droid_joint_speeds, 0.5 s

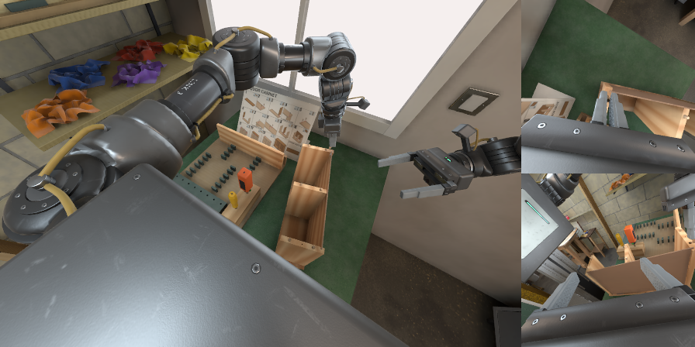R joints 86 31 -86 75 -70 64 38, 502 -105 396, -54 77 -34, 84 47 -27, 110. L joints 94 15 -94 71 -71 9 75, 634 75 308, 9 -29 -95, -96 -29 0, 6. Torso joints 880. Base. Head 34 55. Camera 110 41 765, 47 32 -82, 56 -83 0

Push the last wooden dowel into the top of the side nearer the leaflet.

[0.01, 0.00, 0.02, 0.01, -0.01, 0.00, 0.02, 0.00, 0.03, 0.07, -0.06, 0.10, 0.06, 0.02, 0.05, 1.00, -0.009, 0.000, 0.000, 0.000, 0.00, 0.00]
